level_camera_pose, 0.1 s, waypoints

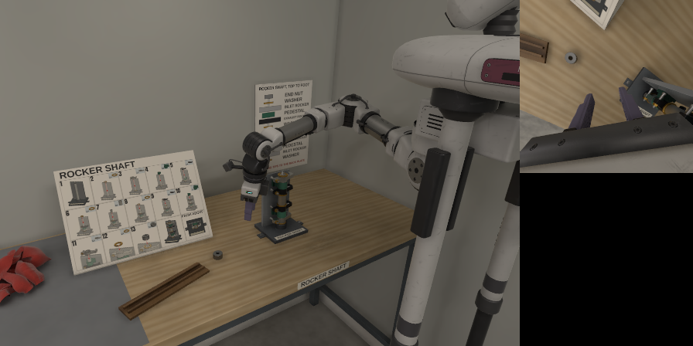R -26 519 962, -10 98 16, 19 -14 97, 44. Base. Camera 654, 0 38 93, 100 -1 0
R494630491490598516519486597044 B500500500

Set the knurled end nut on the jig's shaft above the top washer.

R479640483495600506484494598044
